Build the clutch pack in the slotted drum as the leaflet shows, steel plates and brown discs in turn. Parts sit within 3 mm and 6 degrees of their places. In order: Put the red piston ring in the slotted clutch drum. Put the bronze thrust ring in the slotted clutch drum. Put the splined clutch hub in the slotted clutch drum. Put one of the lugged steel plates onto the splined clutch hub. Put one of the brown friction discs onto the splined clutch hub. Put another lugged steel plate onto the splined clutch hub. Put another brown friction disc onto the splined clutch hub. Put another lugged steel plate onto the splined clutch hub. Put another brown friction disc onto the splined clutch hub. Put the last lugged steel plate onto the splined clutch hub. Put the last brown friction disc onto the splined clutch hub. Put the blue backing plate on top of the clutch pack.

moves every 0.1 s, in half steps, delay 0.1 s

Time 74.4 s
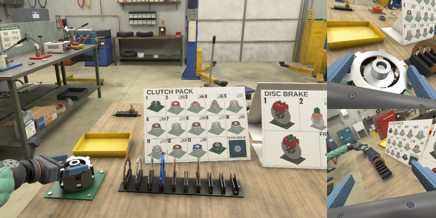C520 R634560416410522537540514591110e768616332 L426619443557529577581500441102e405594275

hold
hold
L501492497
L497478495
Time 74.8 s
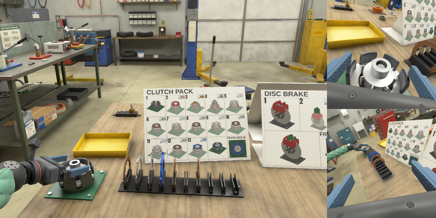C520 R634560416410522537540514591110e768616332 L426619443557528577581499441110e405594275

L498462487499500503500
L515452481497504513500
L538452479495508525500
L564462481494510532500
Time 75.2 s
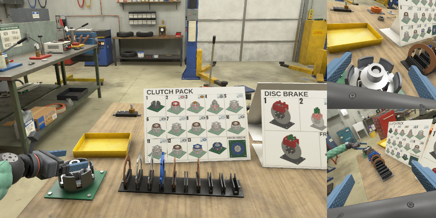C520 R634560416410522537540514591110e768616332 L429612441556535575579505439110e404591273

L585474482491510536500
L597486485489512537500
L600490486491512536500
L605494486492512538500
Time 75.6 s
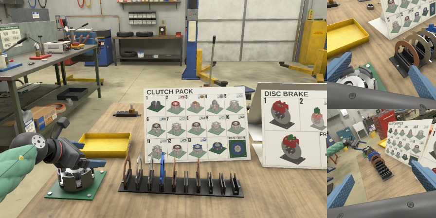C520 R634560416410522537540514591110e768616332 L448608438551553568570520432110e405590275

L609494486492512538500
L610494487490512538500
L612496487490512538500e514504569
L612496487491512536500
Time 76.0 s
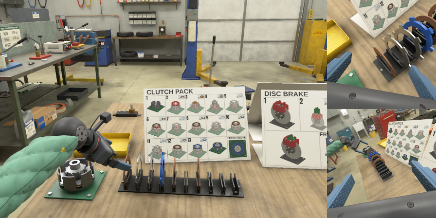C520 R634560416410522537540514591110e768616332 L470608435539570560557533425110e406591285

L610496487491512536500
L607496487489512537500
L610494487490514538500
L607494487492512538500
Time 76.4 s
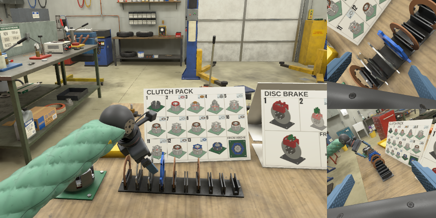C520 R634560416410522537540514591110e768616333 L493608433524582553540541418110e411591301

L607496487491512536500e544494606
L604496488491512536500
L600498490490512538500
L597502492490512538500
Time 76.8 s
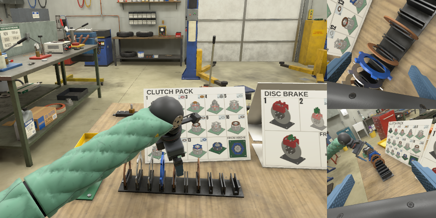C520 R635560416410522537540514591110e768617333 L514608431506589546522544413110e421589322

L591506495490512538500
L577512497491512536500
L565520501493512535500
L545526504493510530500
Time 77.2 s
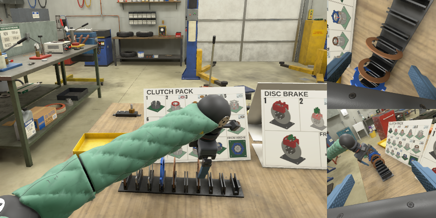C520 R635560416410522537540514591110e768617333 L530611431486590541502542409110e434587341

L526528507495508525500
L509526509496506518500
L499522507497504513500
hold
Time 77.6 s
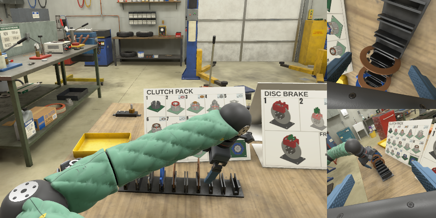C520 R635560416410522537540514591110e768617333 L534617433475589539492538408110e440586348

L497502499
L499498498500500500500
hold
L500500500
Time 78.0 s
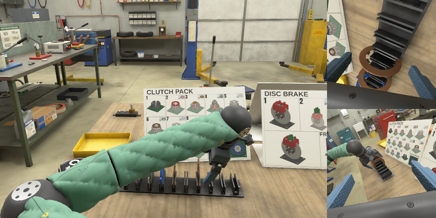C520 R635560416410522537540514591110e768617333 L534617433474588539492538408110e440587348

L496512504
L491526509498498501500
L487538513
L487540515
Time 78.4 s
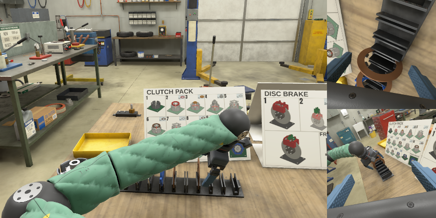C520 R635560416410522537540514591110e768617333 L532622435473589538492537407110e441589348

L488534513
L491522509
L494510505
hold
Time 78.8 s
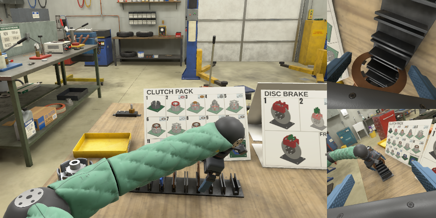C520 R635560416410522537540514591110e768617333 L530628438473589538492537407110e440591348

hold
L500496496502500499460
L498498496502500499460
L499498498500500500460
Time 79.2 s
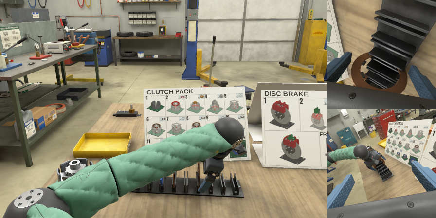C520 R635560416410522537540514591110e768617333 L530628437473588538492538408100e440591347

L499498498499500498490
L499496498499500498490
L498482492500500500490
L497462486
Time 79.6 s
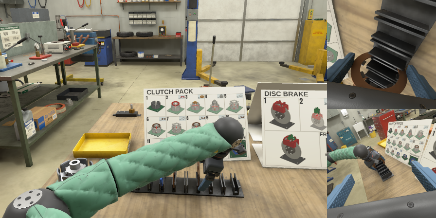C520 R635560416410522537540514591110e768617333 L530627437474589538493537407099e440591347

L497434477503498496500
L496414469504494491500
L488408468508490480500
L479408470512486474500
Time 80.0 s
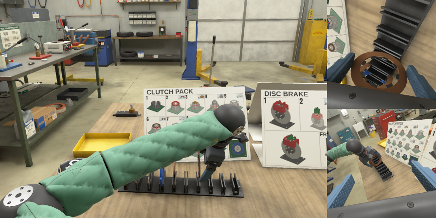C520 R635560416410522537540514591110e768617333 L530612432478589540499541409099e436586344

L461422479513484469500
L447434488515484468500
L426454499515482468500e448504428
L413468505515482468500
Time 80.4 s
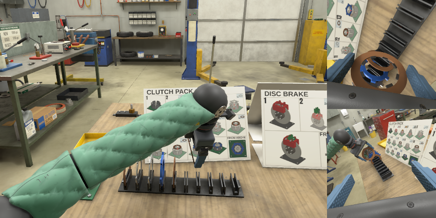C520 R635560416410522537540514591110e768617333 L519599429493588547519548414099e426585331

L403478511515484468500
L399484513514484470500
L398488515514484470500
L396488516516482470500
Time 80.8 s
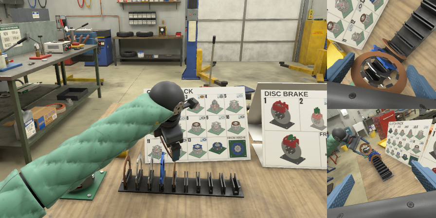C520 R635560416410522537540514591110e768617333 L499595432506583556540549423099e416588312

L397490513516482470500
L399492513516484470500
L398494515515484468500e475502428
L400498514516484470500e480500434
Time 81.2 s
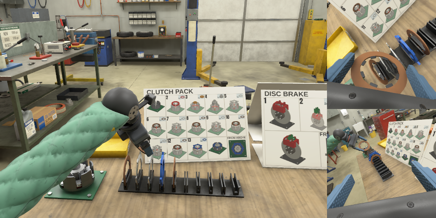C520 R634560416410522537540514591110e768617333 L477595436516574565559545434099e409590294

L395498514516482470500e483498439
L399500513516484470500
L397502513515484468500
L397506513513484469500
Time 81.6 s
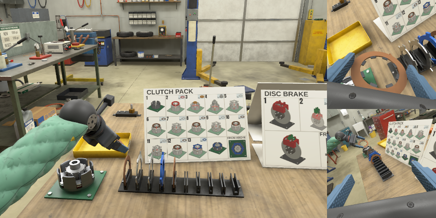C520 R634560416410522537540514591110e768617333 L456595439523562575576536446099e405589280

L395508514516482470500
L403512513516482470500
L416524511516482470500
L428538509514484470500
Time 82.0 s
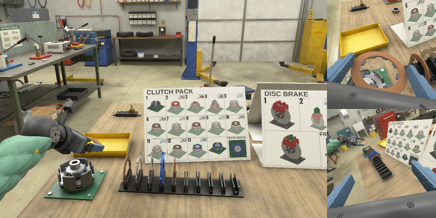C520 R634560416410522537540514591110e768617333 L435599442526548584589522460099e404589271

L448552508514484470500
L462560505514484470500
L479560502513486476500
L489554501510488479500
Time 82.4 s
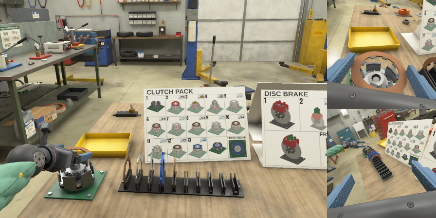C520 R634560416410522537540514591110e768617333 L426612444525534591596507471099e404590267

L497538499508492485500
L502524499504494491500
L501510497
hold
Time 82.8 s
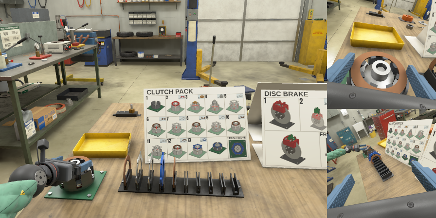C520 R634560416410522537540514591110e768617333 L426618444523529593597500476099e404591267

hold
L504494498502500499500
hold
L502496499
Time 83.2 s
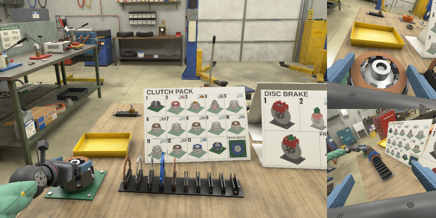C520 R634560416410522537540514591110e768617333 L426618444523529593597500476099e404591267

hold
hold
Re496498502 L504500498498500501500e503496514
L504506498496500500511
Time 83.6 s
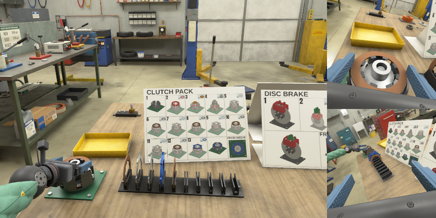C520 R634560416410522537540514591110e768617333 L426619444523529593597500476099e404590267

hold
hold
hold
L504492498
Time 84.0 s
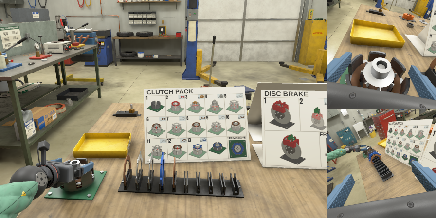C520 R634560416410522537540514591110e768617333 L426620444523530592597500476110e404590267

L501480493
L500462487501500502500
L504438476496504511500
L512424470493510521500
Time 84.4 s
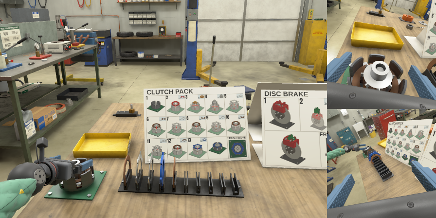C520 R634560416410522537540514591110e768617332 L426613442523532592597502475110e403588265

L522426469489514528500
L536442473487516531500
L546452477486516534500
L553466480487516533500
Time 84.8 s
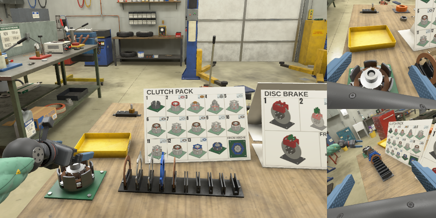C520 R635560416410522537540514591110e768617332 L432601436524545586591520464110e403586264

L563474482487516533500
L570484483487516533500
L575488485487516533500
L573494486487516531500
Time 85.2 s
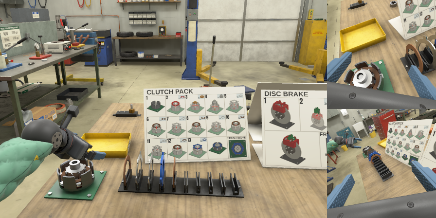C520 R634560416410522537540514591110e768617333 L445598433521557579580537452110e404586268

L579498487485516532500
L579498487486516534500
L581500488487516533500
L577500488487516533500
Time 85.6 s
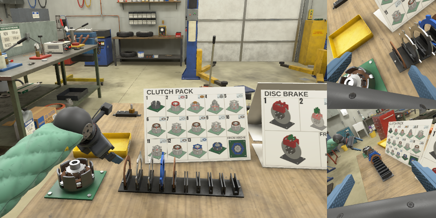C520 R634560416410522537540514591110e768617333 L461598431515569571563549439110e405589278

L577500488487516533500
L580498489487516531500e520506580
L578502490487516531500e523504582
L572502491487516533500e526504583
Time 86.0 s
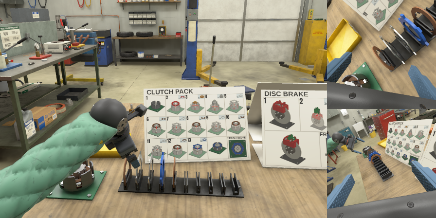C520 R634560416410522537540514591110e768616332 L477599429506578563543555428110e408590292

L564510495487516533500e528508582
L562512498486516534500e531506585
Re493504508 L553518503487516533500e533504580
L545526504487516533500
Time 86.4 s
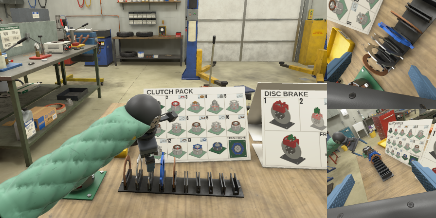C520 R635560416410522537540514591110e768616332 L489602429493583556521556420110e413590306

L532536511487514533500
L522536518487514531500
L510542520488512526500
L501542520491512522500
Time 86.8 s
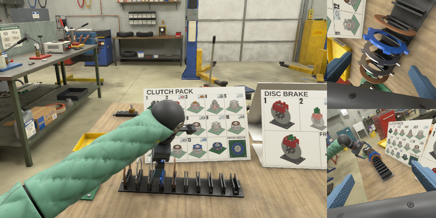C520 R635560416410522537540514591110e768616333 L494610432480585549501551414110e418592317

L496534515495508516500
L494522510496504511500
L497508504498502505500
hold
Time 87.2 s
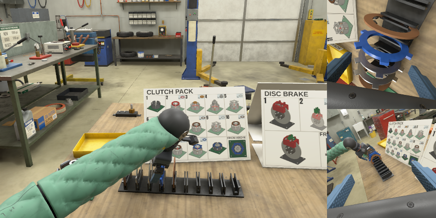C520 R635560416410522537540514591110e768616333 L493616435475584547493547412110e420593320

hold
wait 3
L497498499
hold
hold
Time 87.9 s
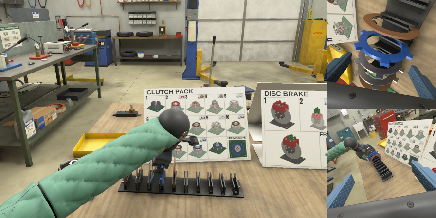C520 R635560416410522537540514591110e768616333 L493616435475584548493547412110e420593320

hold
L503508505502500504500
L502522513501500506500
L498534519
L490536521
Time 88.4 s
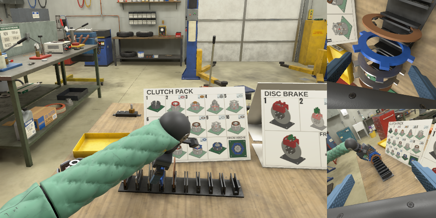C520 R635560416410522537540514591110e768616333 L493620437473583548491547412110e421595322

L488532517
L490522512
L496510504
hold
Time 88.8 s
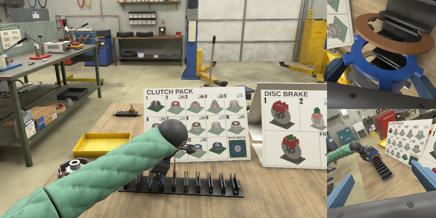C520 R635560416410522537540514591110e768616333 L491626441473583548491547412110e421597322

hold
L502496499500500500460
L502496499500500500460
L501496497500500500460
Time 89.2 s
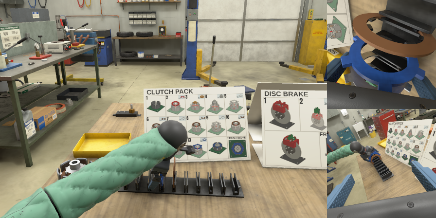C520 R635560416410522537540514591110e768616333 L491626441473584548491547412102e422597322

L499496498500500500490
L501492497500500500490
L501480493500500500490
L502462486502500499500
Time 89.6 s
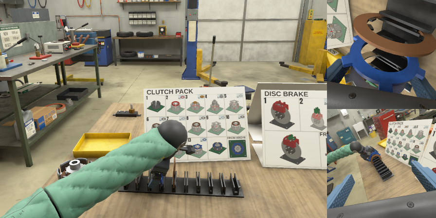C520 R635560416410522537540514591110e768616333 L491625441473584548491547412102e421596322

L501436475502498495500
L500414469502496490500e494474492
L496402466504494480500e489470483
L491400469505494470500
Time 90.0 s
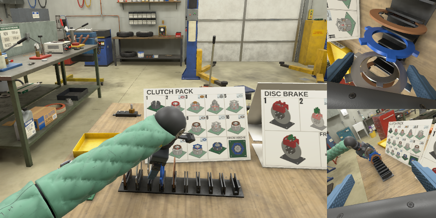C520 R635560416410522537540514591110e768616332 L491610435478585549497549413102e419591318

L477410476507492465500
L464418487506490463500
L449438496506490463500
L440452505506492463500
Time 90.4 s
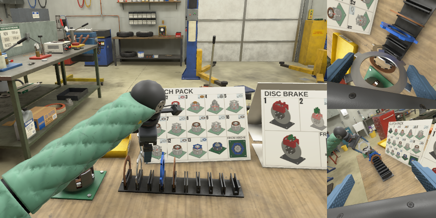C520 R635560416410522537540514591110e768616332 L484594432496586551515551416102e414588309

L431462510508490462500
L429468511509490464500
L429474511509490464500
L429480511508490462500
